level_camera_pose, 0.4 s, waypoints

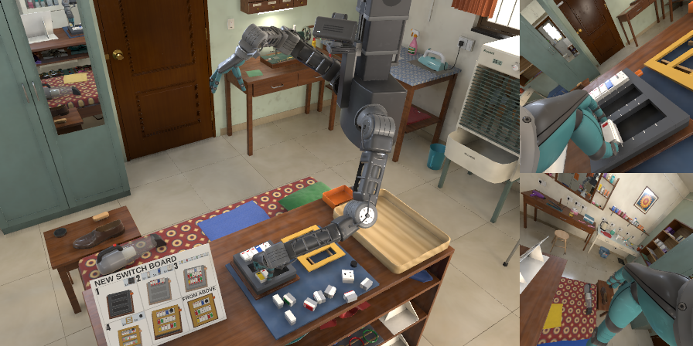R -119 692 1539, 0 100 0, -99 0 -12, 96, tips 15 -12 123, 21 106 124, 4 106 125, -13 107 122. L 25 1298 1139, 1 100 -3, 53 -2 -85, 24, tips 15 -19 124, 15 -72 125, 7 -45 63, -11 -43 56. Base. Camera 1380, 0 58 82, 100 0 0
R470673635500600500401500488096t500500500i500500500m500500500r500500500 L506824535501600497553498415024t500500500i500500500m500500500r500500500 B500500500

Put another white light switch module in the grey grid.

L507828535502600497554497416009t504462486i506537485
